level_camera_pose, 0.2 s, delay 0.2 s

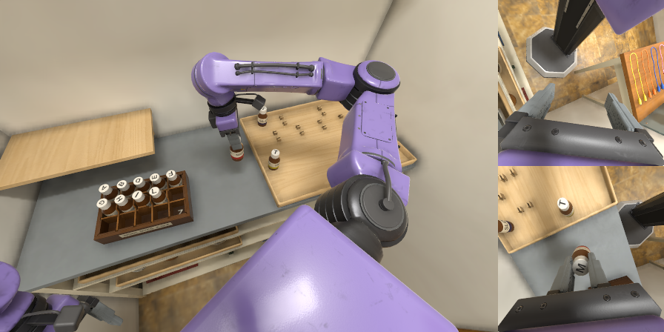R -38 442 398, 18 98 1, 9 0 -100, 28. L -275 475 -75, 34 86 -37, -18 -32 -93, 94. Base. Head -44 55. Camera 640, 0 82 57, 100 0 0
R491611350518598501509500400028 L431619231534586463482468407094 B500500500 E500500

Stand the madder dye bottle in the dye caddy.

R464612336517598504521500402000 L431619231535586463482468407094
